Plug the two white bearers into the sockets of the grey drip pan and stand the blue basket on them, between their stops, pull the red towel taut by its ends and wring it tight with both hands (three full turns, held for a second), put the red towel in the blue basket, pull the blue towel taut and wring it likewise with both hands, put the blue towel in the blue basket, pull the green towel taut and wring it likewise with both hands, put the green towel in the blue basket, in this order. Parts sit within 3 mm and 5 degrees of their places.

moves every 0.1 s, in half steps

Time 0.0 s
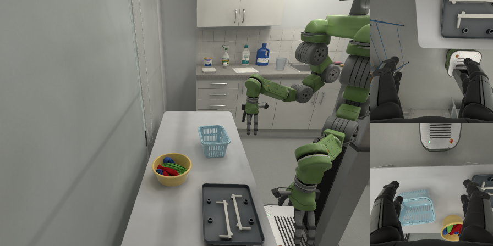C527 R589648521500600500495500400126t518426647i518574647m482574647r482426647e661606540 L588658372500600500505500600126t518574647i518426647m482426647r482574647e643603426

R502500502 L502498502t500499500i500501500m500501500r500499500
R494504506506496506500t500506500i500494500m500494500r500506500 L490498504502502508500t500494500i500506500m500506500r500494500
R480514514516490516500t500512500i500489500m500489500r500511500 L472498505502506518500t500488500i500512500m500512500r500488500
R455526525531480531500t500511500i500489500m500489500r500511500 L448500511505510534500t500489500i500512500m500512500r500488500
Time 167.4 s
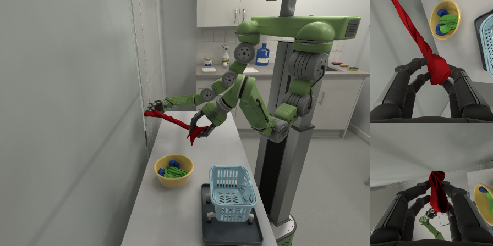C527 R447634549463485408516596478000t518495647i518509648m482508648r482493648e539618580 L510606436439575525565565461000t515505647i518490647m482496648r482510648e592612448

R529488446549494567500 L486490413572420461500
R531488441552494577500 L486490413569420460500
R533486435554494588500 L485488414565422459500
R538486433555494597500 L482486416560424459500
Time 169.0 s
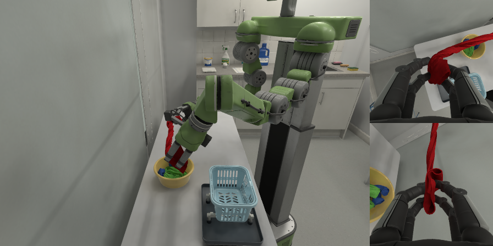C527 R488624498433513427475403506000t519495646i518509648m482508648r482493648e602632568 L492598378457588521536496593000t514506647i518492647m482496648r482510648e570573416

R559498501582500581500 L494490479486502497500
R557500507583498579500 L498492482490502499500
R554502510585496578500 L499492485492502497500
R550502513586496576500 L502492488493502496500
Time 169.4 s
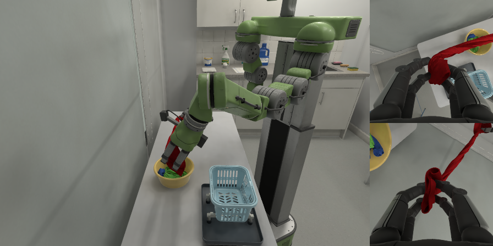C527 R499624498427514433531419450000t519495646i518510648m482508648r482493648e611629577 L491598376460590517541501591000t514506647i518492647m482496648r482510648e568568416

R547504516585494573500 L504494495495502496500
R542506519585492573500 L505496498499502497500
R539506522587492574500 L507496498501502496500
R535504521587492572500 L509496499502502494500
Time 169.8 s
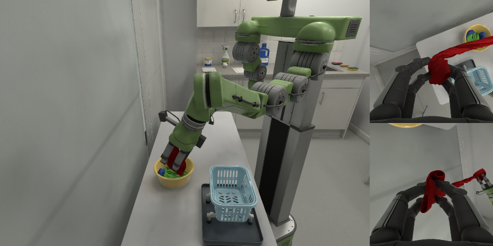C527 R507625500424514437560477423000t519495646i518509648m482508648r482493648e616626587 L491599376463591518544500590000t514506647i518492647m482496648r482510648e567565416

R533504522587492572500 L508496503502502494500
R530506523587492572500 L509496503504500495500
R526506522587490572500 L511496506506498496500
R524506521588490570500 L513496506508498494500
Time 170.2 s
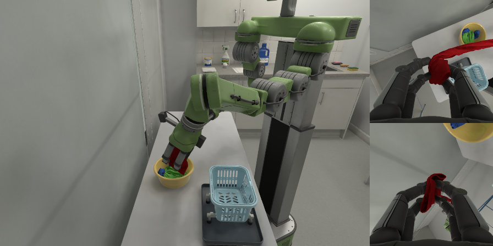C527 R513627503420513441552564444000t519496646i518510648m482508648r482493648e618622595 L492600378467592523546494588000t514506647i518492647m482496648r482510648e567563416

R523508520588492570500 L514496507508500494500
R521508520587492572500 L514496507510498495500
R519510517587492572500t500537472 L514498509511496493500
R518510517587492572500 L515496512513496494500
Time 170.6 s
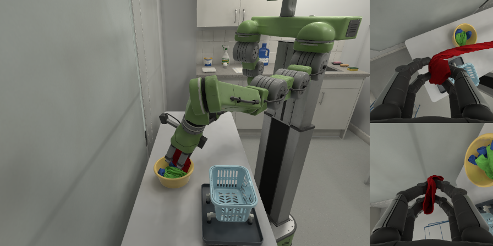C527 R517628506419508443510600501000t518496646i518509648m482507648r482493648e618620601 L494601381472591531546485587000t514506647i518492647m482496648r482510648e567560415

R516510516589494573500 L517494512515496493500
R518512517589496573500 L519494513515494493500
R516510514589496573500 L519492513515492493500
R516512514589498573500 L518494515518490491500
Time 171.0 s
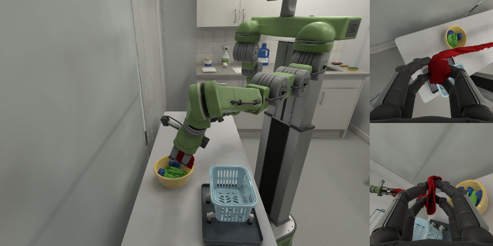C527 R519630508418502443462572558000t518496646i518510648m482507648r482492648e618618604 L497601385476588541543472586000t514506647i518492647m482496648r482510648e567557414

R518514517587498572500 L518490515520490492500
R518514517589500575500 L520492515520488492500
R518516515589502575500 L522490516520486490500
R520516515589502575500 L523488514523484489500
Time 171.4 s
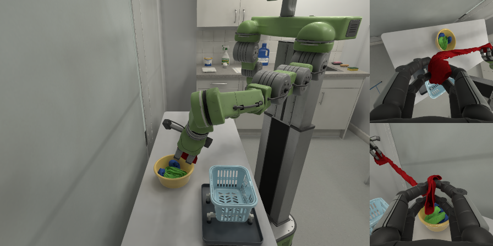C527 R521632509419494442442499581000t519496646i518510648m482507648r482492648e618618605 L500601390479583552536457583000t514507648i518492647m482496648r482510648e568555413

R519516517586504576500e517490500 L523486514525482488500e509492486
R521520518586506576500e527490490 L521484513525480488500
R522520516583506573500e530492485 L521484512526480486500
R522520516577506566500e533492484 L520484509524478485500
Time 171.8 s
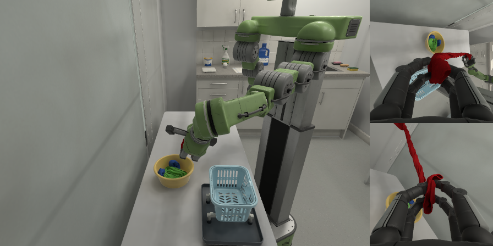C527 R524635511422486439466428560000t519496646i518510648m482507648r482492648e622617603 L503601395480574565521439576000t514507648i518492647m482496648r482510648e569554411

R520518515558506552500e527492488 L515482505519482488500
R519516513541506535500e516494497 L513484500513486492500
R513512513523504519500 L510484497508490496500
hold
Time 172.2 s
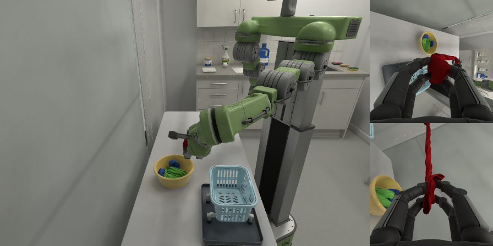C527 R527637511425483436491407535000t519496646i518510648m482507648r482493648e624617601 L505600397479567571511430570000t514507648i518492647m482496648r482510648e570554410

R506506513
hold
hold
Ri500446451
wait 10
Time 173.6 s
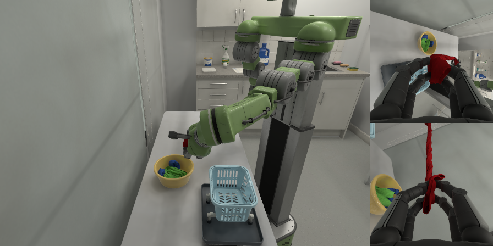C527 R527637511425483435491407535000t519497645i518510649m482508648r482493648e624617601 L505599397479567571511429570000t514507648i518492647m482496648r482510648e570554410

hold
hold
hold
hold
hold
hold
hold
hold
hold
hold
Rt499535474
Li500549456
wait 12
R502504511501502498500 L503488492497496501500
R496504507492502491500 L497484490492500506500
R487502500482500485500 L486478491483506511500
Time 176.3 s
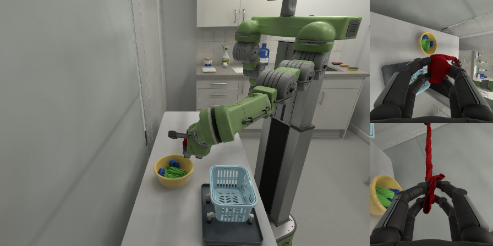C527 R527637510425483436489408537000t520497645i518511649m482508648r482493648e624617601 L504599397479568570512431571000t514507648i518493647m482496648r482510648e570554410

R481506483474498476500 L469462492472510520500
R476512464470494471500 L453446496463514527500
R479524444484490473500 L442422510464512532500
R486532430501486484500 L441402524464508536500
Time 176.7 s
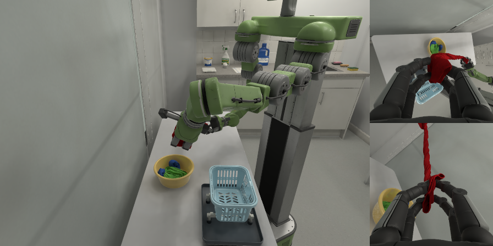C527 R522638504425484435473419552000t520497645i518511649m482508648r482493648e616623598 L496592396474577558529449581000t515507648i518493647m482496648r482510648e566556414

R490534431512486496500 L452388541465506541500
R491530440513488505500 L467380552468506544500
R490520448508492507500m500449453 L483378562467508546500
R491512452502496507500 L496378568465510545500
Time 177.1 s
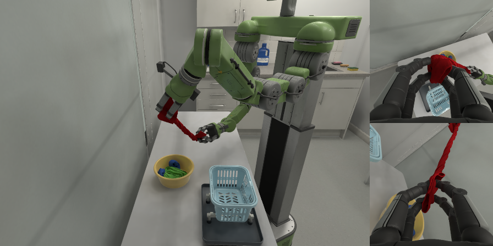C527 R518645488432488428468416544000t520497645i518511649m482508648r482493648e607629591 L486567406451578539546485588000t515507648i518493647m482496648r482510648e564564421

R489508452496496505500 L508382575465508545500
R490506450493496502500 L520386579467508546500
R489502446494496500500 L533392581470508545500
R490498442492494499500 L545394583471508543500
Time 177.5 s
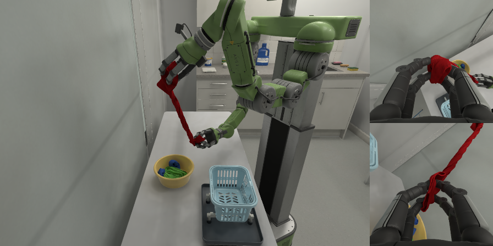C527 R515645476434482427470417548000t520497645i518511649m482508648r482493648e599633582 L488545422430567525551522583000t515507648i518493647m482496648r482510648e564570428

R492494438491494497500 L556400585472508543500
R494488439491494497500 L562406585475508542500
R495482441495496502500 L569410583476508538500
R495478446501496511500 L570416579479508537500
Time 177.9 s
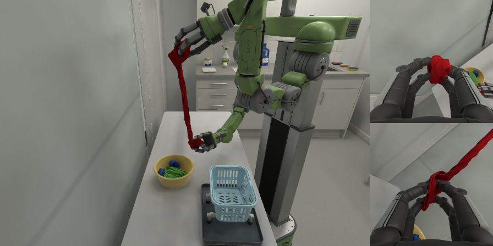C527 R513640463437475426470421553000t520497645i518511649m482508648r482493648e591636572 L499526439414548518545552573000t515507648i518493647m482496648r482510648e564572435

R497478454506498521500 L563432568483508532500
R500482464511500525500 L553446554486506527500
R503490473513500524500 L541458541493504521500
R506496483512500519500 L530470529495502513500
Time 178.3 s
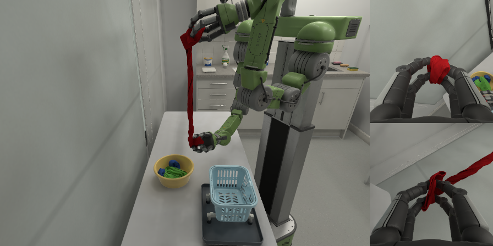C527 R512634454442467425485414549000t520497645i518511649m482509648r482493648e587637565 L510516451408534518537567564000t515508648i518493647m482496648r482510648e564571438

R504504493509500510500 L518480517
L508488509501500504500
hold
hold
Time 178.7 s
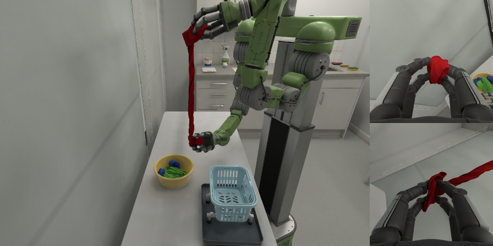C527 R512632453444466424490412547000t520497645i518511649m482509648r482494648e586637564 L511514452407532517535569563000t515508648i518493647m482496648r482510648e564571438

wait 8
Rt498527481i500452462m500455464r500543464
Rt498502495i500480486m500483487r500515487
Rt498477501i500514497m500515498r500482498
Rt499470502i500524498m500523499r500472499
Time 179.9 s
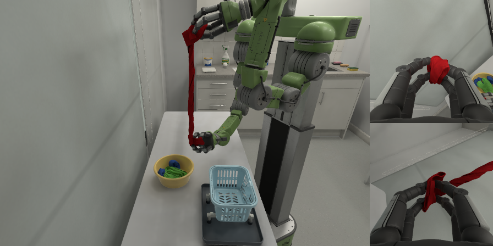C527 R512633453444466424490412546000t519495644i518510647m482512647r482495646e586637564 L511514452407531517535569563000t515508648i518493647m482496648r482510648e564571438

R505510504501498498500t500469502i500529500m500523499r500467501
Rt500486501i500518501m500516501r500482501
R504498501500500500500t500497500i500506500m500505500r500494500
Rt500503500i500499500r500501500
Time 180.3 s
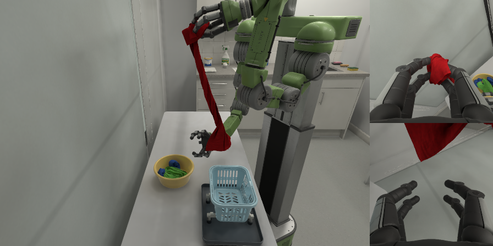C527 R512635453444468424488412546054t518465647i518535646m482534647r482466646e587637565 L511513453406531518535569563000t515507648i518493647m482496648r482510648e564570438

hold
hold
R504502508492498493500
R509506518479496480500
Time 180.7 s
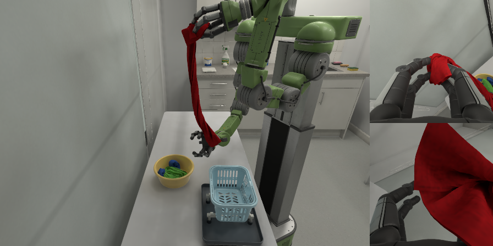C527 R512635453444467424487413548051t518467646i518533646m482533647r482467646e587637565 L511514452406531518535569564000t515507648i518493647m482496648r482510648e564571438

R512514532461492461500
R514520545443488444500
R507524553432488434500 L501498498499496502500
R496524554425492430500 L496498492499490504500
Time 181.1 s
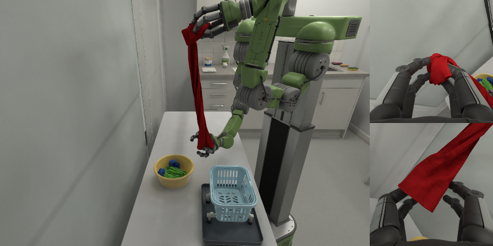C527 R514638461438463431459440569050t518467646i518533646m482533647r482467646e589637569 L511514452406531517534569564000t515507648i518493647m482496648r482510648e564571438

R481524550419496428500 L489498483498482506500
R467522546417502429500 L484500473499474508500
R457520540413506432500 L485502459497464508500
R450518536412512436500 L487502447499456504500
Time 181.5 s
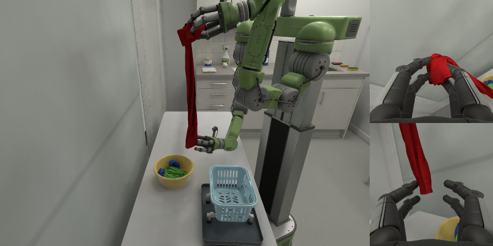C527 R507644473417466455446524581050t518467646i518533646m482533647r482467646e587637567 L508514445403526499518571568000t515507648i518492647m482496648r482510648e563574444

R445516530409516439500 L489498433499448497500
R445512525408522441500 L495498422499440489500
R444510521409526445500 L504498421500440481500
R445506517407532451500 L511498424502442475500
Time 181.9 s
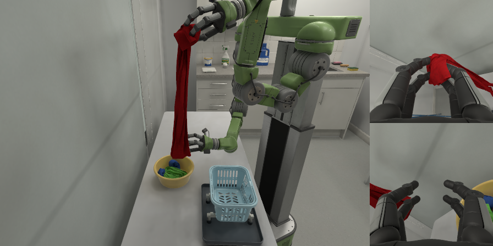C527 R495648479402485485480586546050t518467646i518533646m482533647r482467646e584637558 L506514428414533462496571571000t515507648i518492647m482496648r482509647e562570453

R449504514406538453500 L532496426503440472500
R452502511406542455500 L556496428502432471500
R454500510409546458500 L586494434493428477500e517468536
R459498509410550461500 L612496443482426485500e518500534
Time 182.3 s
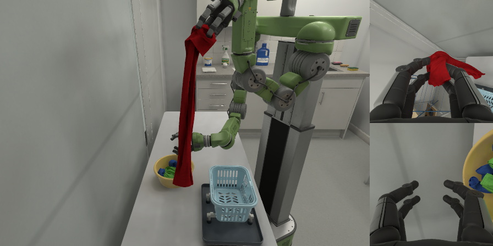C527 R485650483401513511512599489050t518467646i518533646m482533647r482467646e577634544 L515514413442547433481572567000t515507648i518493647m482496648r482509647e565560460

R462498506412556461500 L616500445469438491500
R466498505414560460500 L604504443459458496500
R466494505419562458500 L565502440453488501500
R468492506425566455500 L520502441452518505500
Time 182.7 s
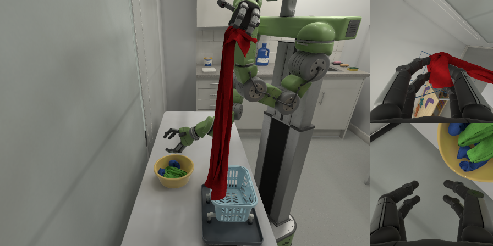C527 R478651485419552528517566426050t518467646i518533646m482533647r482467646e566628531 L538514400473529408464585538000t515507648i518492647m482496648r482509647e568574460

R473486505430570453500 L498500461461542510500
R478484507433570449500 L498500489471558511500
R482480511440566448500 L514500528482566509500
R484476516447562444500 L531500564492570504500
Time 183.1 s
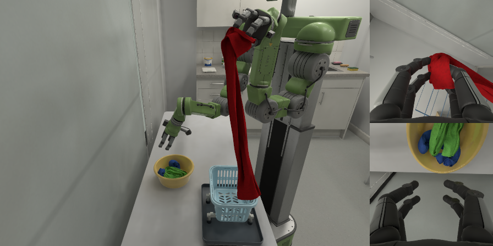C527 R473650486458588523486519403050t518467646i518533646m482533647r482467646e548616525 L537514394443504418468591526000t515507648i518492647m482496648r482509647e578589446

R487474519454552442500 L541498584499564497500
R490472522460542444500e418440525 L545496591503554491500e566476442
R495474520468530453500e434454526 L542496586505544487500e560464455
R500478517478520465500e468474514 L539496577505536485500e551460463
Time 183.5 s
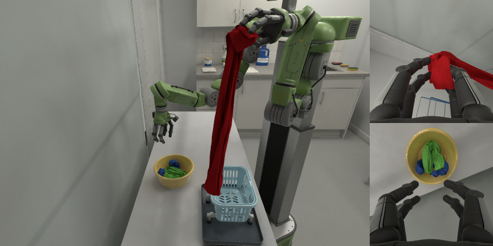C527 R471644489504600498454500411050t518467646i518533646m482533647r482467646e532604529 L545514413413506451486592537000t515507648i518492647m482496648r482509647e591586434

R503486510488510479500 L535498565505528487500r500450456
R503494503494504492500 L531498551506520489500
L523496538505514491500
L516496527504510493500
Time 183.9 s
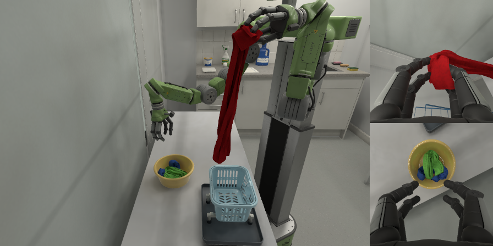C527 R471642490513599492449500414050t518467646i518533646m482533647r482467646e528602531 L551514424407515465499591541000t515507648i518492647m482496648r482509647e599579430

L509498516
hold
hold
hold
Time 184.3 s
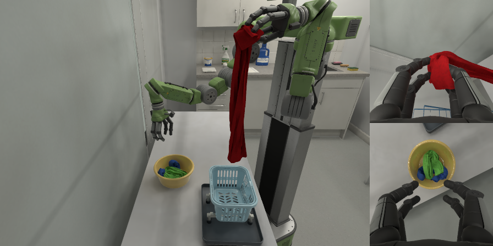C527 R471643490513599492449500414050t518467646i518533646m482533647r482467646e528602531 L552514426407517467502591542000t515507648i518492647m482496648r482509647e600577429

L503498503
hold
R503498503
L504498506
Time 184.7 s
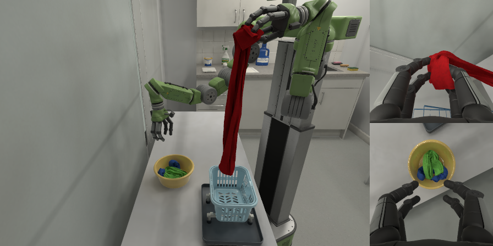C527 R471643490513599492449500414050t518467646i518533646m482533647r482467646e529602531 L552514426407517467502591542000t515507648i518492647m482496648r482509647e600577429

hold
hold
hold
R503498503
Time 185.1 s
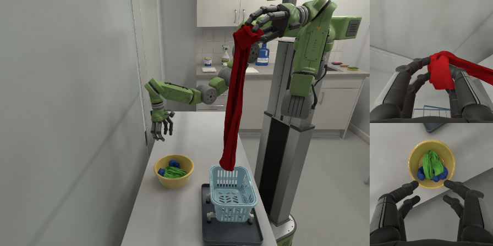C527 R471643490513599492449500414050t518467646i518533646m482533647r482467646e529602531 L552514426407517467502591542000t515507648i518492647m482496648r482509647e600577429

hold
hold
hold
hold
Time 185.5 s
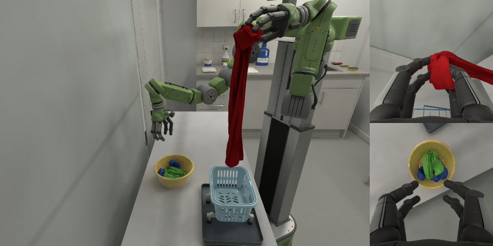C527 R471643490513599492449500414050t518467646i518533646m482533647r482467646e529602531 L552514426407517467502591542000t515507648i518492647m482496648r482509647e600577429

hold
hold
hold
hold
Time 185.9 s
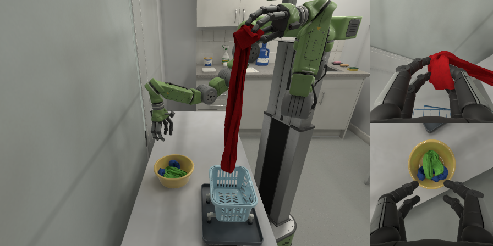C527 R471643490513599492449500414050t518467646i518533646m482533647r482467646e529602531 L552514426407517467502591542000t515507648i518492647m482496648r482509647e600577429

hold
hold
hold
hold
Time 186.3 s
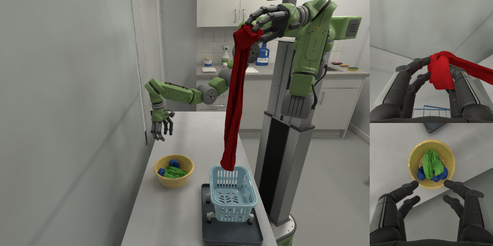C527 R471643490513599492449500414050t518467646i518533646m482533647r482467646e529602531 L552514426407517467502591542000t515507648i518492647m482496648r482509647e600577429

hold
hold
hold
hold
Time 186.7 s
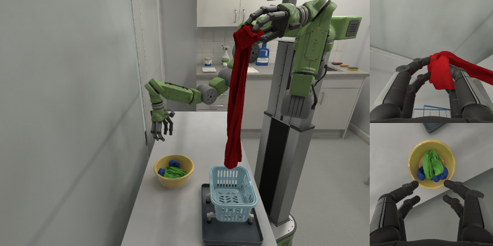C527 R471643490513599492449500414050t518467646i518533646m482533647r482467646e529602531 L552514426407517467502591542000t515507648i518492647m482496648r482509647e600577429

hold
hold
hold
hold
